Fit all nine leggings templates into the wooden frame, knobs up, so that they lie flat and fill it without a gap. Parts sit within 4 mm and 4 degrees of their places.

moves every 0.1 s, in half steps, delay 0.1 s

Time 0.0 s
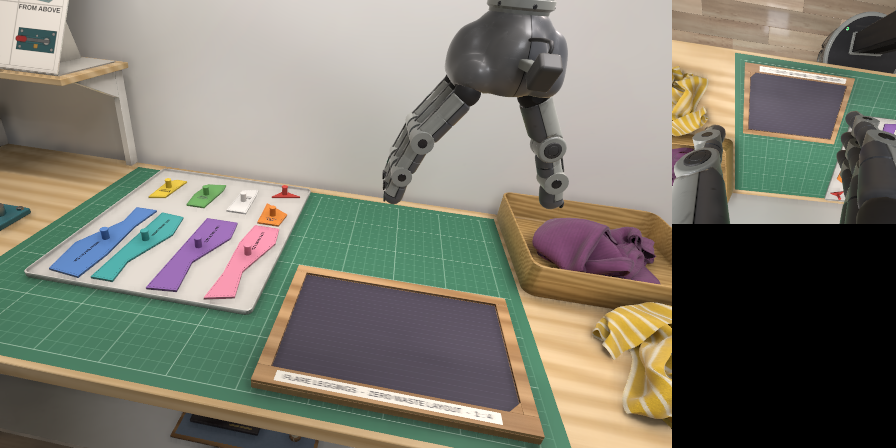C530 R544547359500600500400500508152t500408676i530590678m500590678r470590678e455436374

hold
R500504500
R500514500e500514500
R500526500e498526499
R498536499e500536500
R498544499e502542501
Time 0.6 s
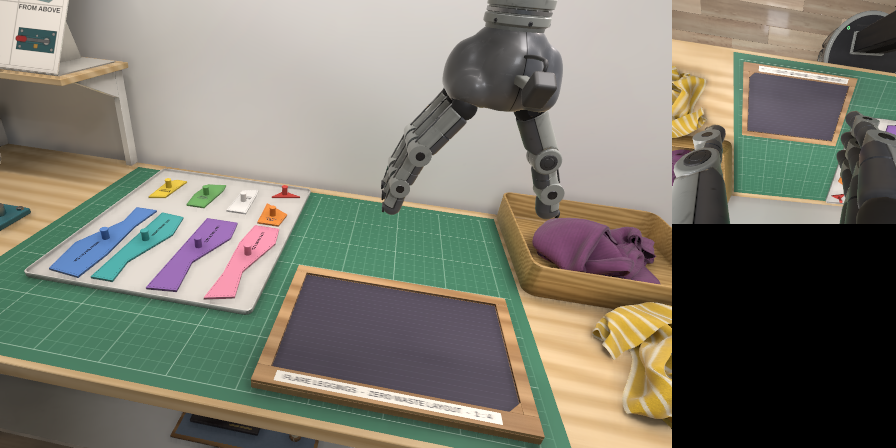C530 R544552359500600500400500508152t500408676i530590678m500590678r470590678e456441374

R500550500e502544501
R502546501e502544501
R500540500e500542500
R500538500e498540499
R500540500e500540500
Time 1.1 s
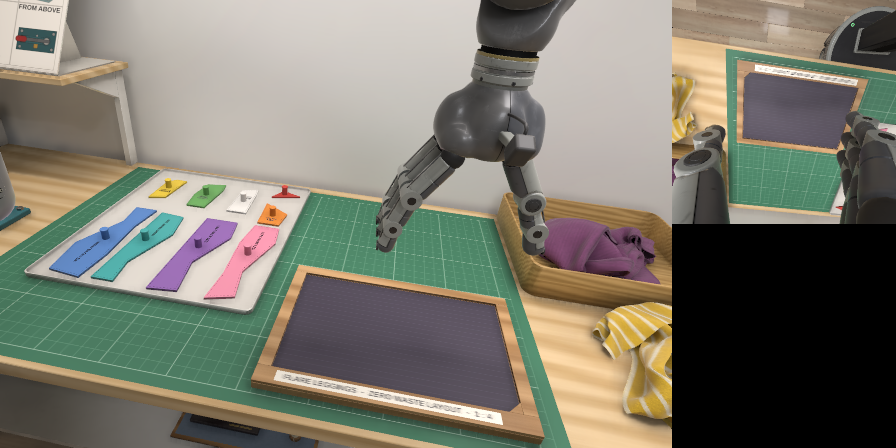C530 R544565359500600500400500508152t500408676i530590678m500590678r470590678e456454374

R500540500e500540500
R500540500e499540502
R497540501e500540500
R497540501e500540500
R500538500e500540500
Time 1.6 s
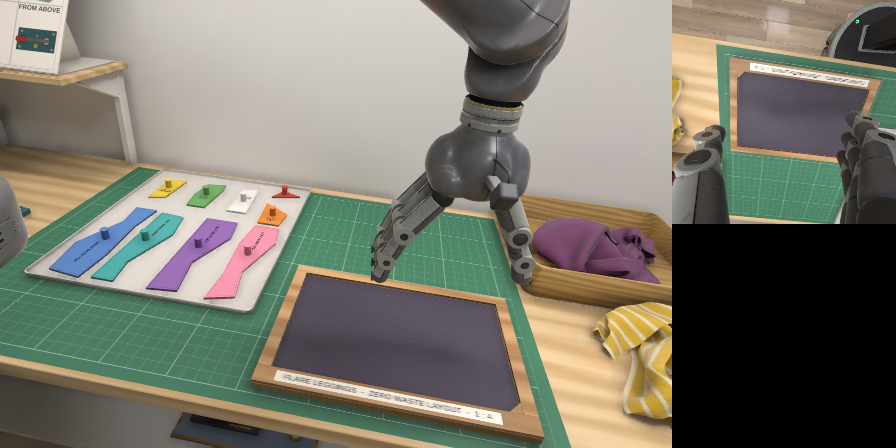C530 R544576359500600500400500508152t500408676i530590678m500590678r470590678e456465374

R500538500e500540500
R500538500e500540500
R500530500e497536498
R500518500e497526498
hold
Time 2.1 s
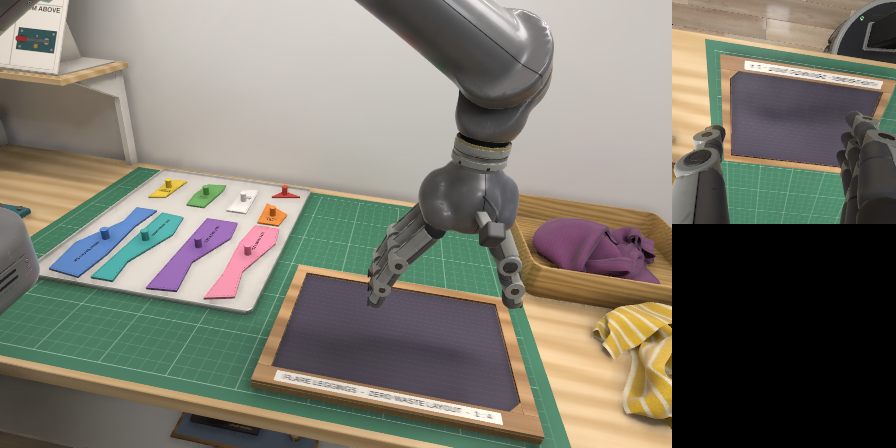C530 R544585359500600500400500508152t500408676i530590678m500590678r470590678e455475374

hold
hold
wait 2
Ri500501500r500501500
Ri500508497r500508497
Ri500517491r500517491
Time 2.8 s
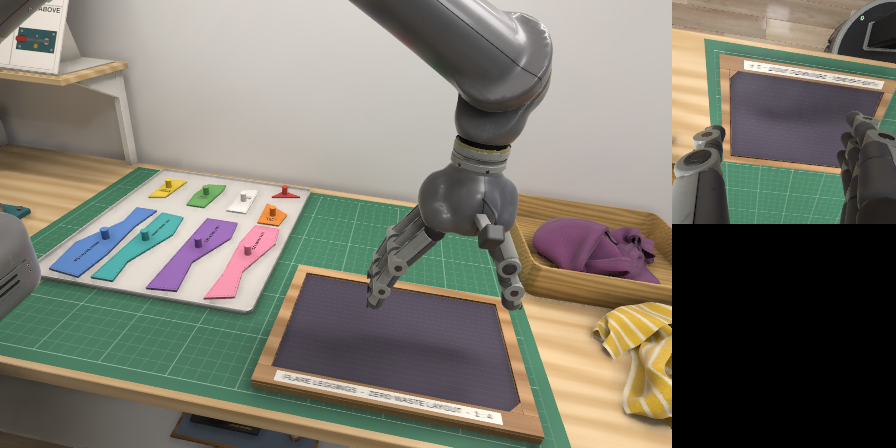C530 R544585359500600500400500508152t500408676i530592678m500590678r470592678e455475374

Ri500528483r500528483
Ri500524485r500524485
Ri500518487r500518487
Ri500509493r500509493
hold
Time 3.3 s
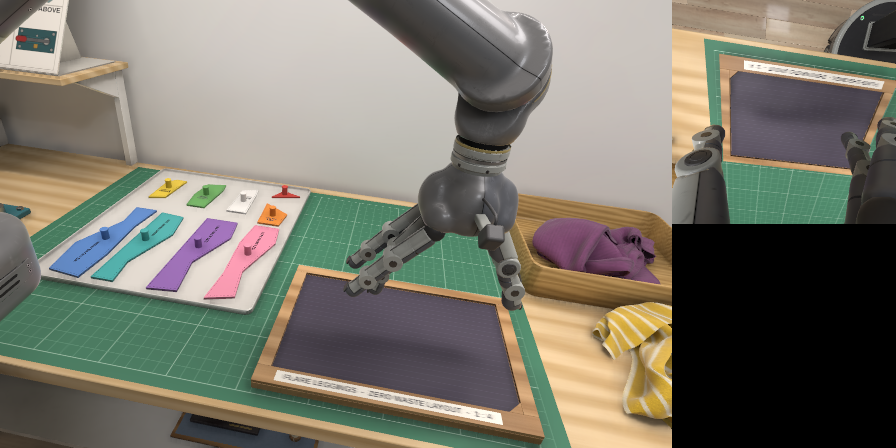C530 R544585359500600500400500508152t500407676i530623659m500590678r470623659e455475374

hold
R497500501500498500500t500506500m500494500
R492500504500494500500t500512500m500488500
R478500514500486500500t500511500m500489500
R463500523500476500500t500510499m500490499
R447498532500466500500t500508499m500490499
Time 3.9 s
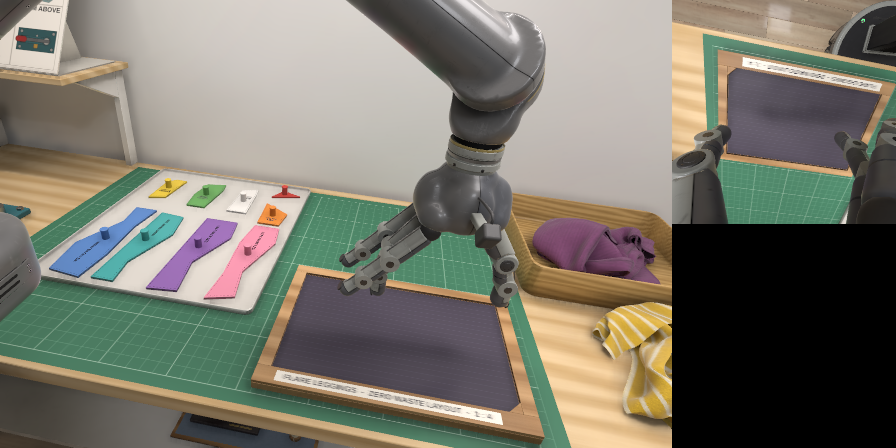C530 R541585361500600500400500500137t500418676i530623658m500578679r470623658e452472375

R434498540499458502500t500507500m500489500
R426500544499452502500t500507500m500488500
R424500545499450502500t500507500m500488500
R423500547499450502500t500507500m500488500
R424500548499452502500t500508500m500488500
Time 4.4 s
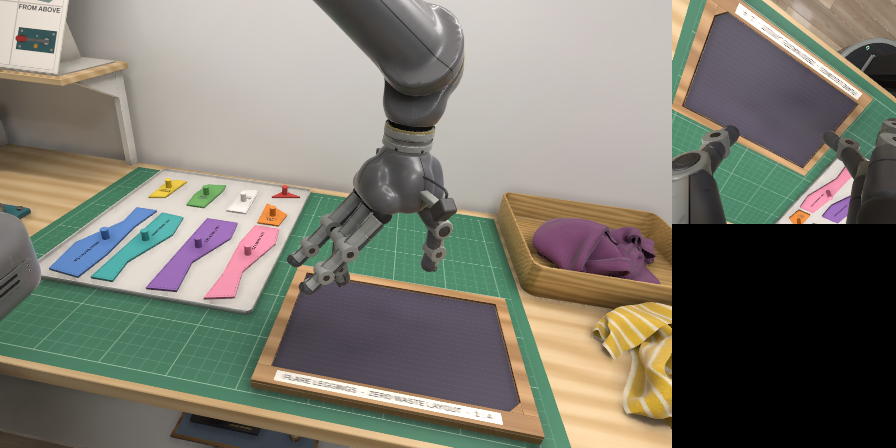C530 R521585372500600499410500457109t500429676i530623658m500561678r470623658e437461374

R423500547498450503500t500508499m500488500e456468482
R423500547499450504500t500509500m500488500
R423498547501450503500t500509500m500488500
R424500548499450502500t500510500m500488500
R424500548499452502500t500510500m500488500
